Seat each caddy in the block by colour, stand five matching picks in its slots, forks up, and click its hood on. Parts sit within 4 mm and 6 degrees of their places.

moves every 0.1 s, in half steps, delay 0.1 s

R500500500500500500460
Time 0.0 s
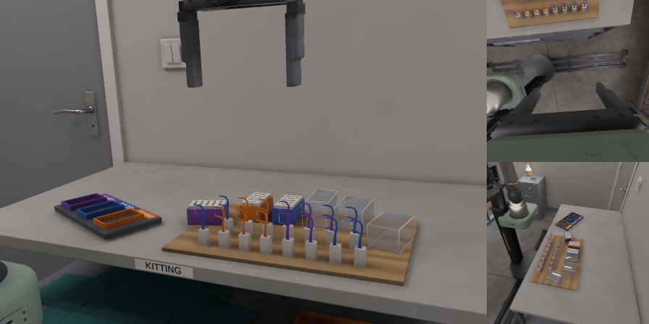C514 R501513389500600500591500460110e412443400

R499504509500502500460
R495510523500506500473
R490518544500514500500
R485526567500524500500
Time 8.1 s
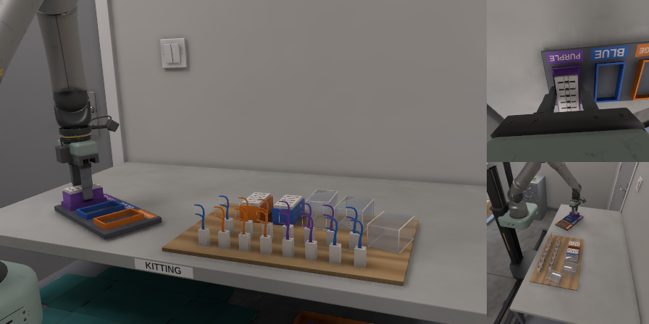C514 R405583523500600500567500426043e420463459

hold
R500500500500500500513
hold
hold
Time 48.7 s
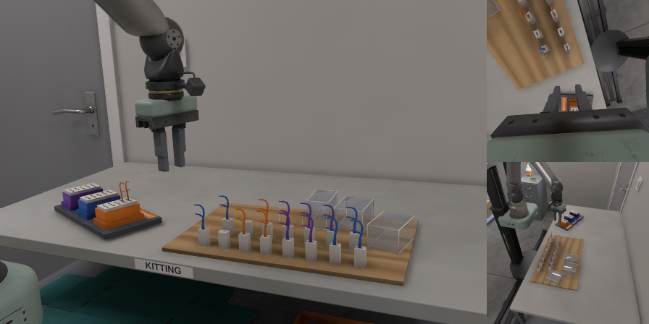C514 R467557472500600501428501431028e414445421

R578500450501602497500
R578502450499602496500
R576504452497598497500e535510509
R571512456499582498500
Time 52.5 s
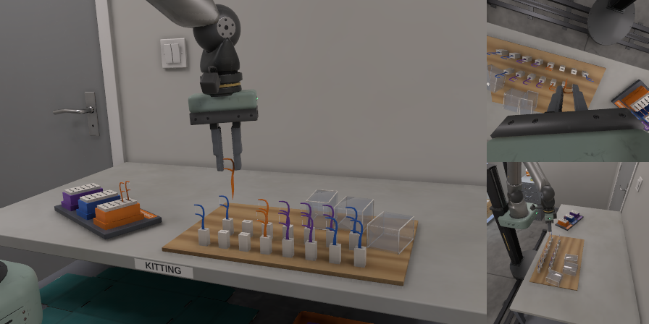C514 R491552457503600500400503497018e423447422

R419476547499402503500
R415490549499402504500
R416498551499402503500
R415500549499404503500
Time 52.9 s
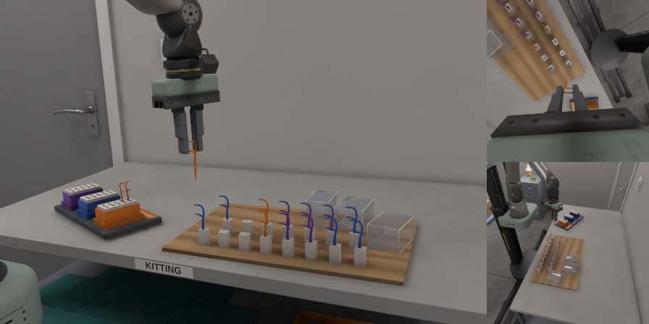C514 R474548467501600501429501430018e413444417

R415500549497402503500
R417502548497402503500
R415502549498402501500
R415502547498404501500
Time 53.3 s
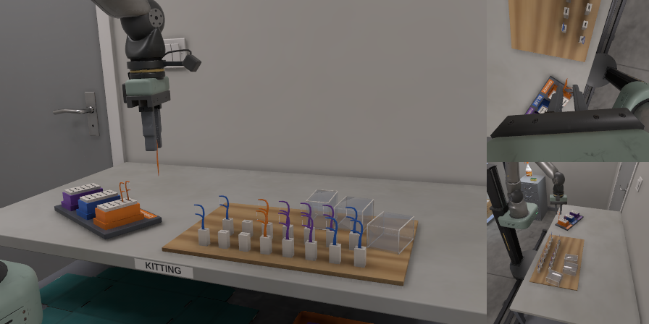C514 R455548478500600499496499400018e408443417

R419506547498406501500
R425514545498412501500
R438528534500438500500
R455540524501468502500
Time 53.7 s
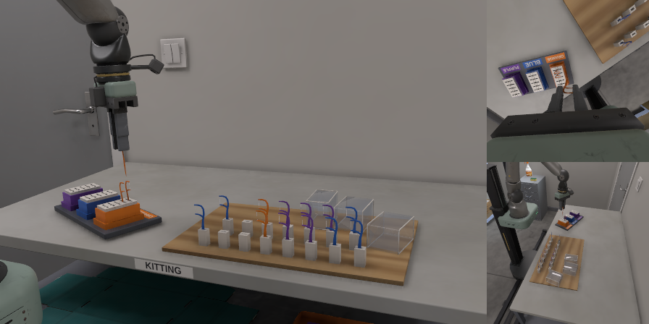C514 R437550488501600498560497420018e405443419

R477546512501488502500
R495546504
R500536500e523508517
R502524499e518506510
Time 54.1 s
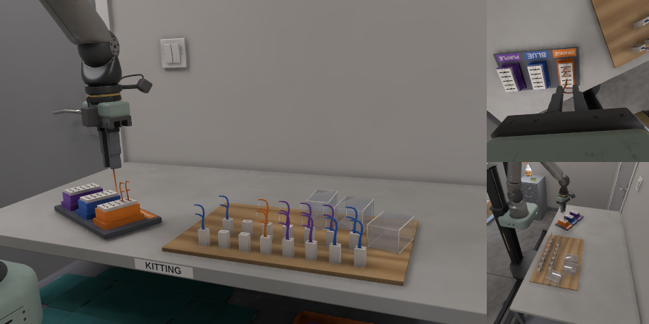C514 R433560490501600498567498426018e408444424

R502514499e509504507
R500508500
hold
hold
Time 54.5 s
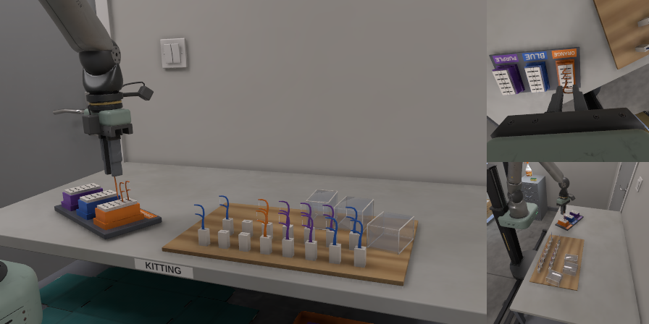C514 R433563490501600498567498426018e411445426

hold
R498502501
R497504499498500501500
R497508499
R498510501
R498512501
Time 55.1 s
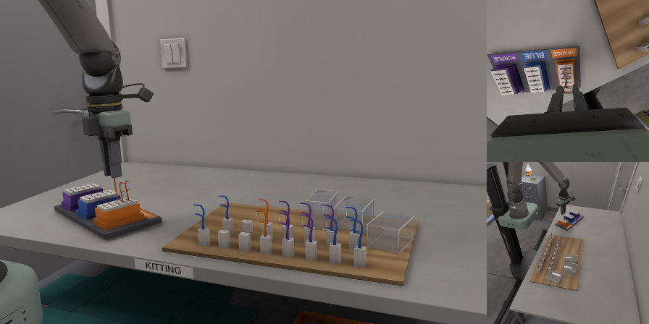C514 R433564490501600498567498426018e411445427

R500512500
R501510497
R499510498
R500510500
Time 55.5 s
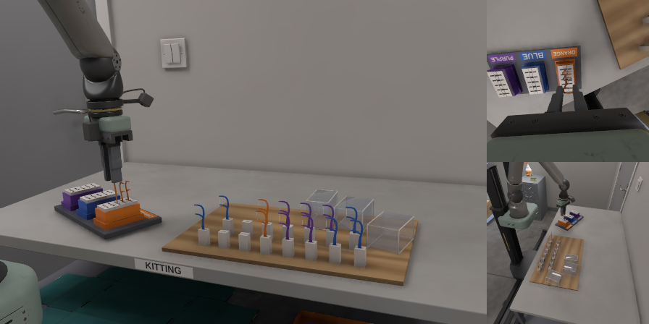C514 R433566490501600498567498426018e412446428

R501512502
R502512499
R502512499
R500510500
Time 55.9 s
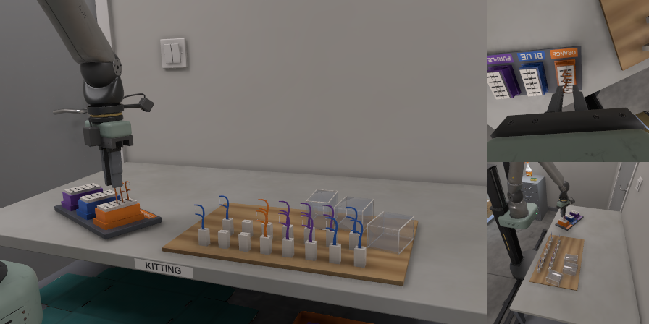C514 R433569490501600498567498426018e413447430

R500510500
R500512500
R500512500
R499510498
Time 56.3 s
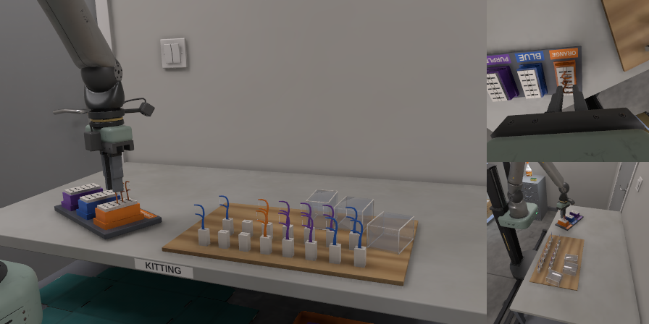C514 R433571490501600498567498426018e415447431

R499506498
R500502500
hold
hold
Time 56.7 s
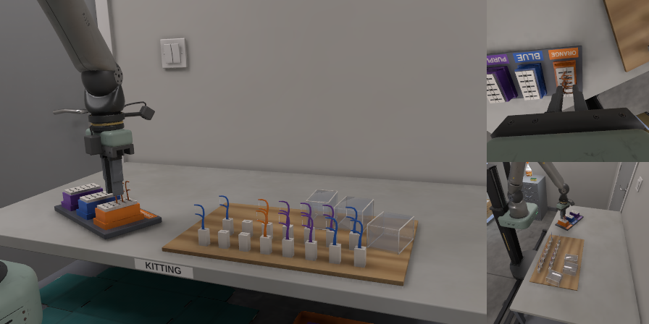C514 R433573490501600498567498426018e415448432

R500500500500500500510
hold
hold
hold
R500490500
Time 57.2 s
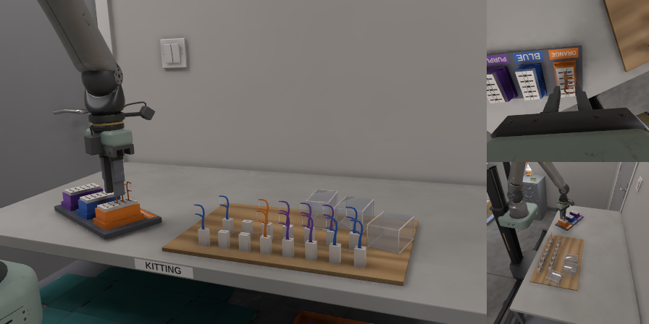C514 R433573490500600498567498426028e415448432

R500474500
R506456498500508500500
R513442495500520500500
R535442490500544500500
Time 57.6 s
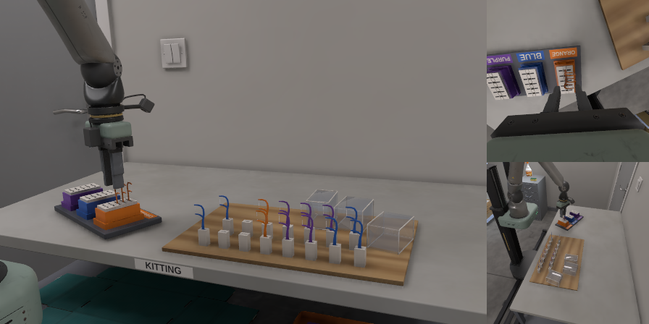C514 R433567490500600498565498424028e413446428

R563456480502576499500
R586474472503596501500
R593488468503602501500
R593498470502604499500
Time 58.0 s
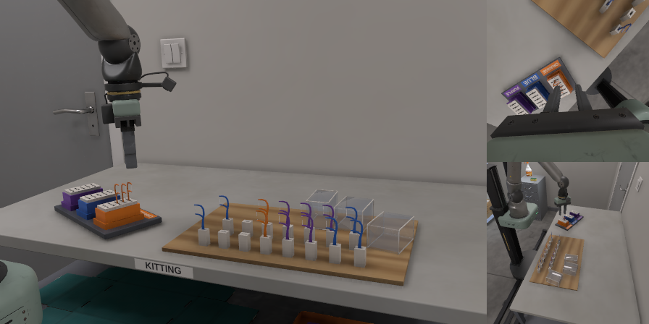C514 R446557486499600499519499402028e411444423

R595500469501604497500
R596500471501604497500
R595500469501604497500
R597500468501604497500
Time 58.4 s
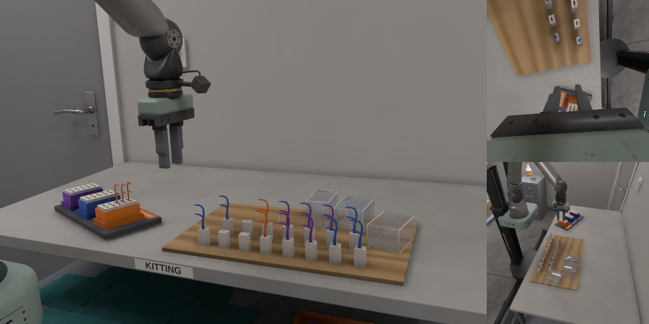C514 R467557479500600501443500418028e416446425

R596500466501604497500
R595502469499604496500e540518518
R595502469499604496500
R591508468499592498500
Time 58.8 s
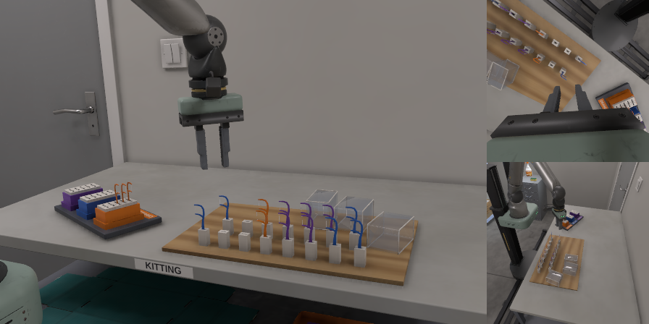C514 R488557472502600500401502484028e424449429

R582518474499568498500
R561528481499542498500
R536534487499518498500
R516532492
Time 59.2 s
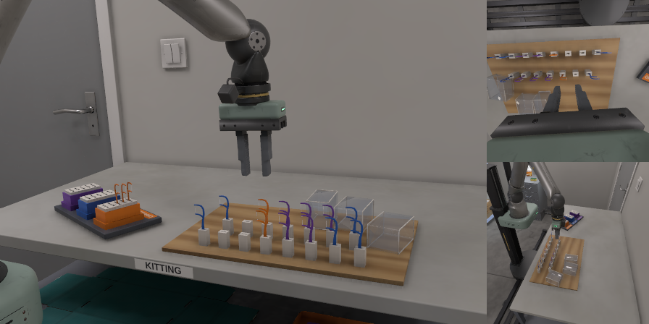C514 R506561466502600498407502537028e434455434

R506526498
R500518500
R498510501
hold
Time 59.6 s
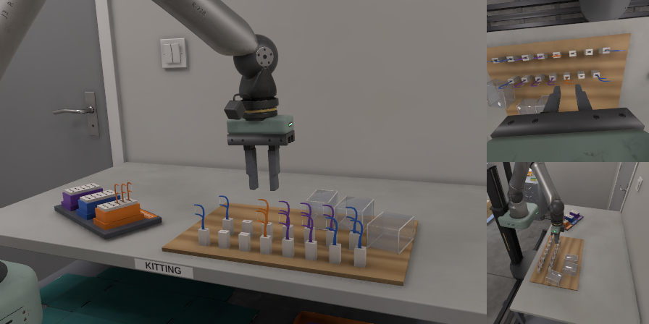C514 R508567465502600498408503539028e437458436

hold
hold
R501512502502500499500
R501524502
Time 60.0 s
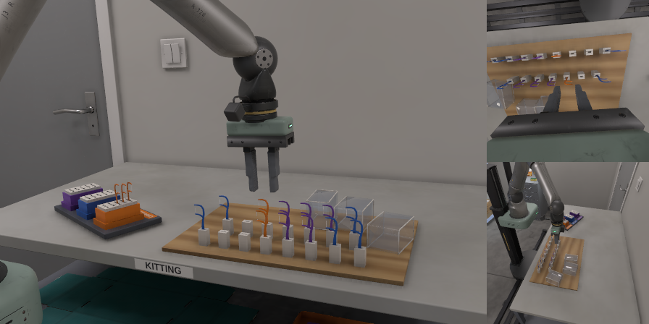C514 R508567466503600498408503539028e437458436

R500532500
R500534500
R500530500
R500520500
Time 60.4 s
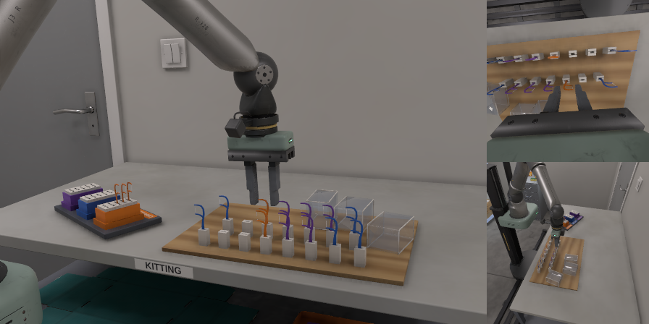C514 R508574466503600499408503539028e440460438

hold
R500502500
hold
hold
R500500500499500498489
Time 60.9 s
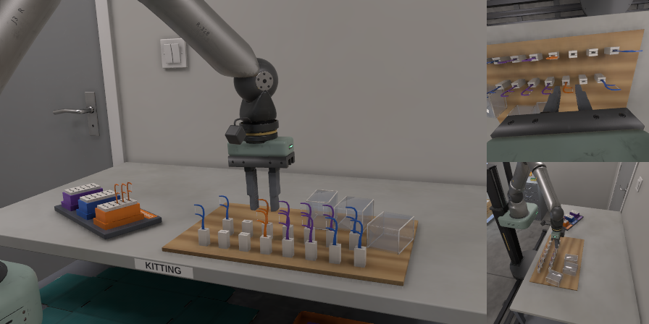C514 R508576466503600499408503539028e441461439

hold
hold
hold
R500492500
R500476500
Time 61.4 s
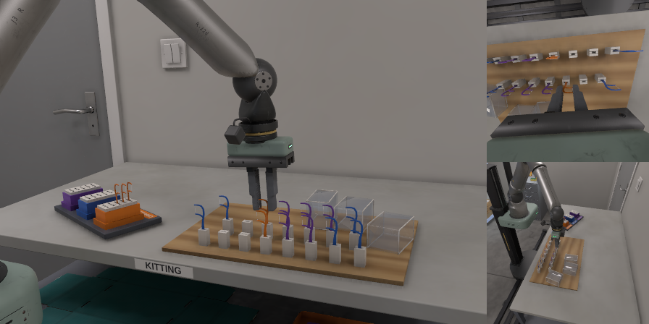C514 R508576466504600499408504539019e441461439

R498452501500498500500
R496426501500494500500
R485410505501472502500
R463410511501438502500
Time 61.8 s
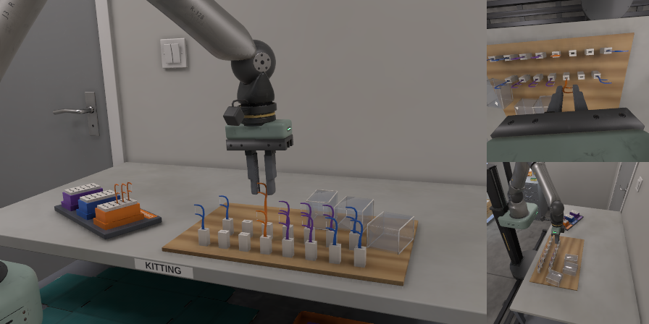C514 R507566466504600499407504537019e436457436

R440424517499414503500
R419448522499404503500
R406470529499400503500
R400488529499400503500
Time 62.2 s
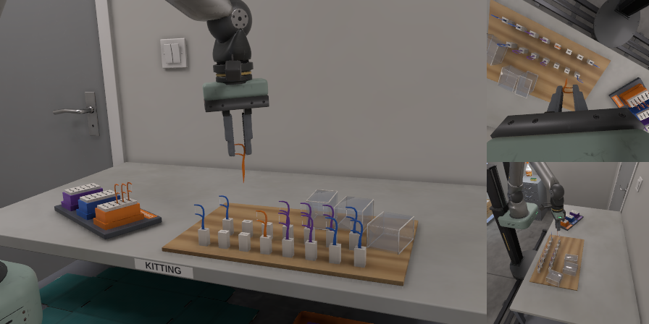C514 R495549469503600501402503479019e425449427

R399498531499400503500
R400500531499400503500
R398500529497400503500
R398500529496402501500
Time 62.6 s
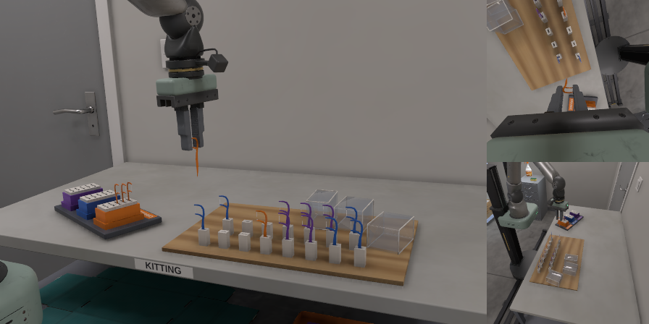C514 R473548476501600501445501417019e415445421

R398500529498402501500
R400500529498400501500
R402504528498402501500
R404510527498408501500
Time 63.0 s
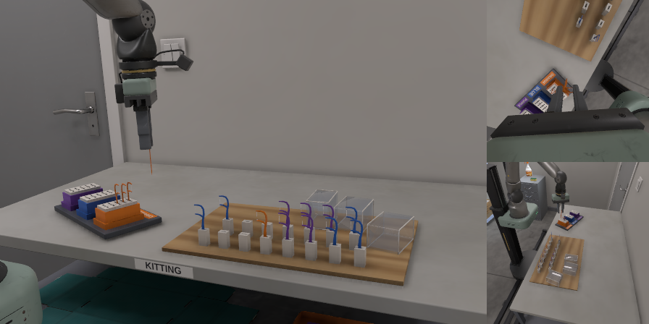C514 R450548482501600499518499402019e407443417

R417520525498428501500
R439536519498458501500
R463546511500482500500
R484548503
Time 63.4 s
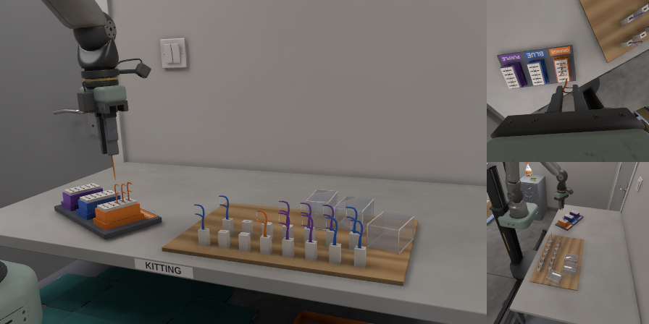C514 R432553487502600498565498424019e404443418

R496540501
R503530501
R502520499
R499510498
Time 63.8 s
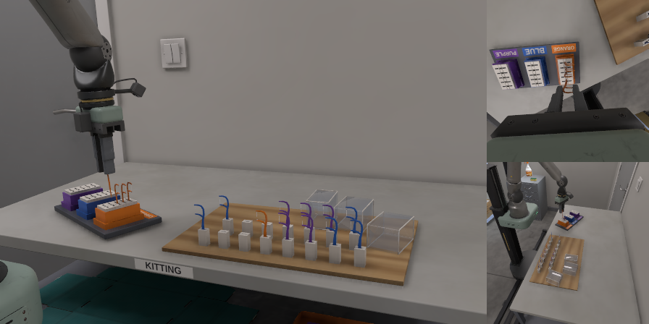C514 R430561488502600499567498426019e407444423

R500504500
hold
hold
hold
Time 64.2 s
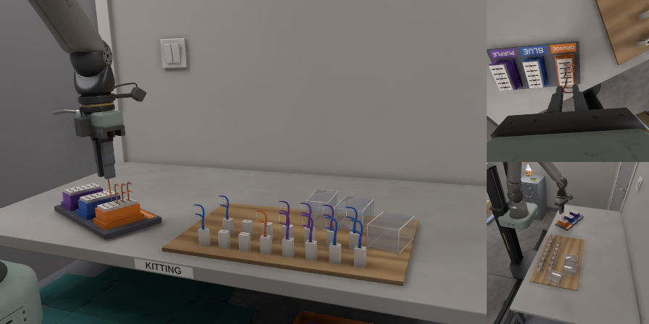C514 R430563487502600499567498426019e407444424

hold
R498502501499500503500
R498504501
R499508503
R500510500e513504506
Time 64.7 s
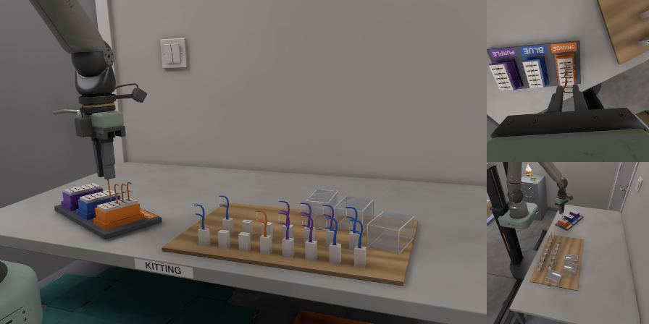C514 R430563488501600498567498426019e408444425

R500512500
R502512499
R500512500
R499510498
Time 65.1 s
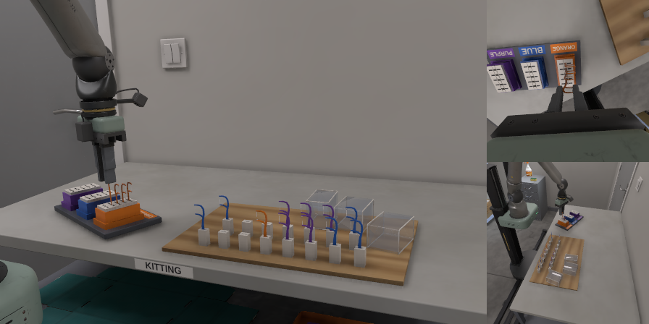C514 R430566488501600498567498426019e410445426

R499510498
R500512500
R500512500
R500512500
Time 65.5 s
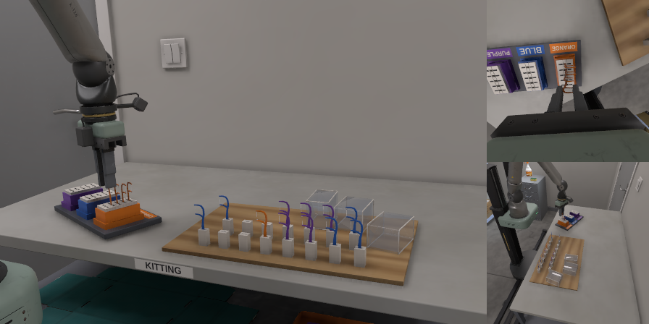C514 R430568488501600498567498426019e411446427

R500510500
R500512500
R500512500
R502512499
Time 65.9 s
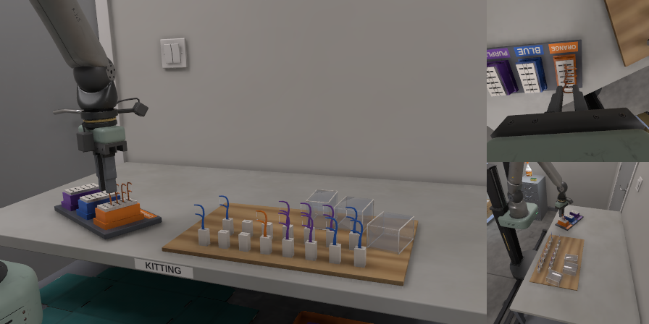C514 R430571487501600498567498426019e412446429

R502508499
hold
hold
R500500500500500500510
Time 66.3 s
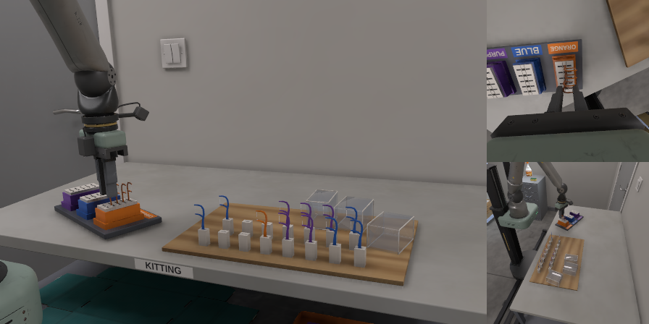C514 R430573487501600498567498426019e413447430

hold
hold
hold
R500496500
R500482500
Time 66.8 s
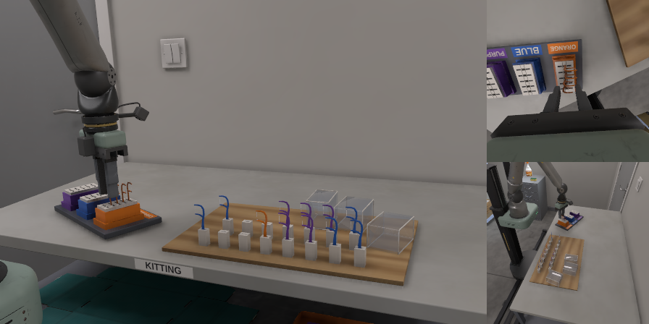C514 R430573487501600498567498426029e413447430

R500466500
R507448495500510500500
R521440488500524500500
R548450475500554500500
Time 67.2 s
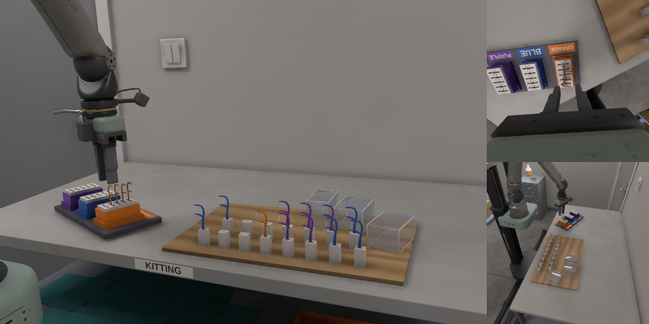C514 R431564487501600499563498422029e409445425

R573466466501584502500
R587482457501598502500
R592492453502602499500
R594498452501604497500
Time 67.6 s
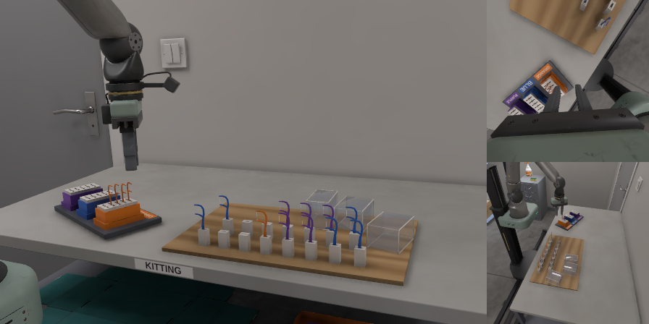C514 R448557479499600499504499400029e408443419

R596500454501604497500
R596500454502604499500
R595500452501604497500
R595500452499602498500
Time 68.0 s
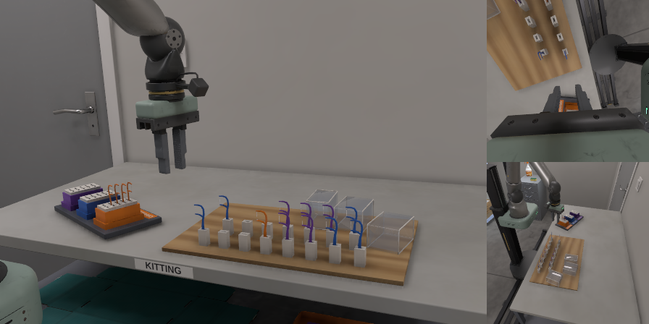C514 R469557468500600501431501428029e413444420

R594502452499602498500
R595502452499604496500
R594502452499600496500e543516515
R588508454499586496500
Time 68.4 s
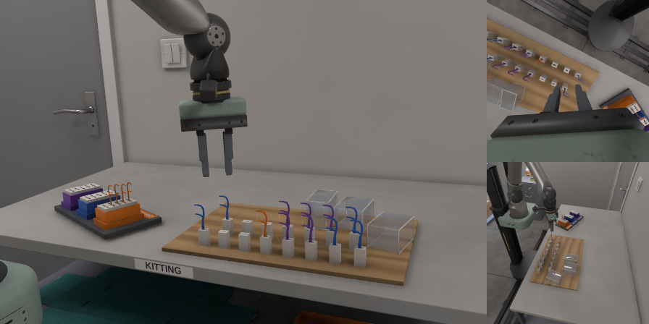C514 R490557458502600500400502498029e421447423

R581518459499568498500
R558528471499538498500
R536536481499512498500
R514534493
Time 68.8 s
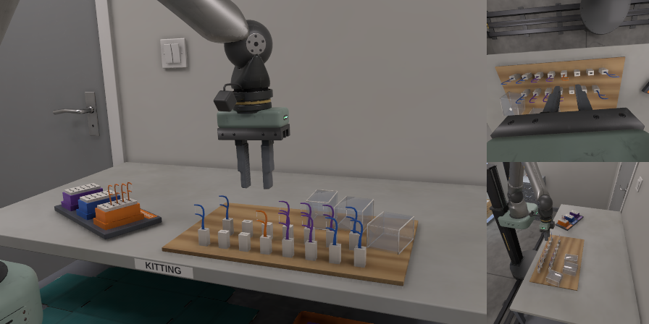C514 R505562450502600498408503539029e432452427

R504528499
R500516500
R500508500
hold
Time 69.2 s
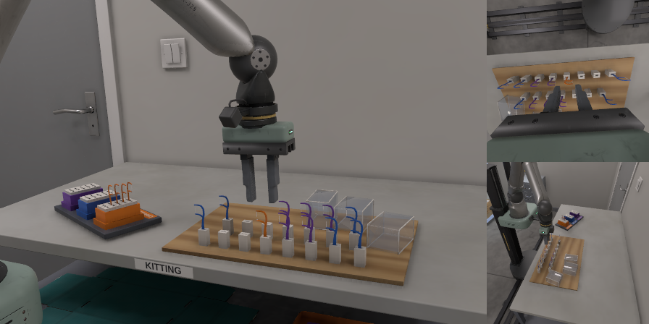C514 R506567450503600498408503539029e436454429

hold
hold
R498512501
R498524501502500499500
R500532500
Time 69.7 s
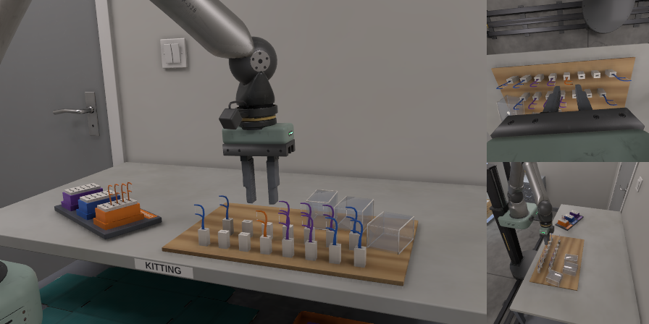C514 R506568450503600498408503539029e436454430

R500532500
R500528500
R500518500
R500508500
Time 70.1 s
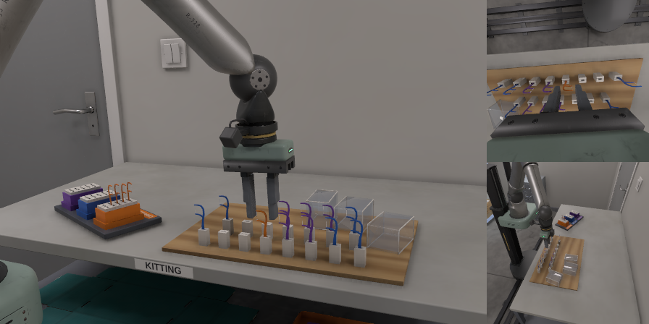C514 R506575450503600499408503539029e439457431

hold
R500500500
hold
R500500500499500498488
hold
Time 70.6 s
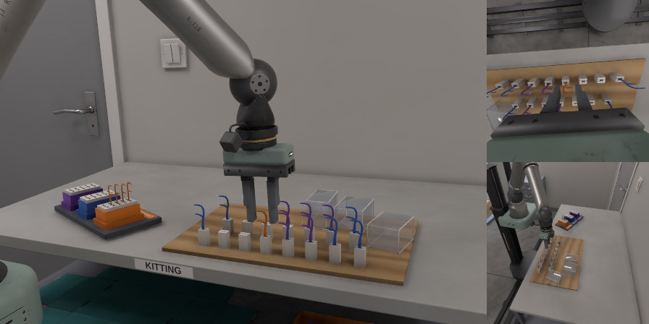C514 R506576450503600499408503539029e440457431

R500498500500500500500
R500484500
R500464500
R496436501500498500500
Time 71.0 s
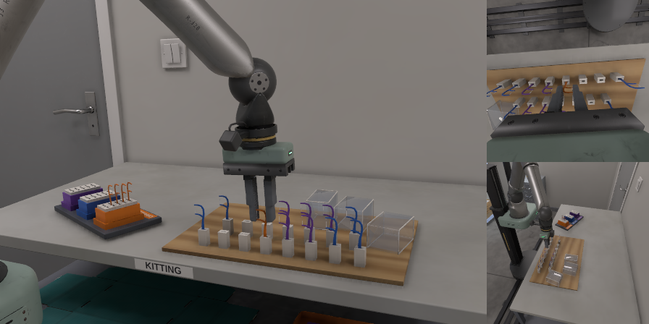C514 R506575450503600499408504539018e439456431

R493414505500488500500
R473408514501456502500
R449414524499424503500
R425436535499406503500
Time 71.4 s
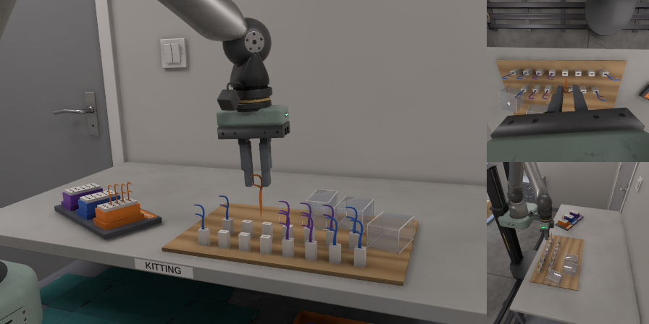C514 R504558451503600500403503524018e430450426

R407462543499400503500
R399482546499400503500
R398494546499400503500
R398500548499398503500
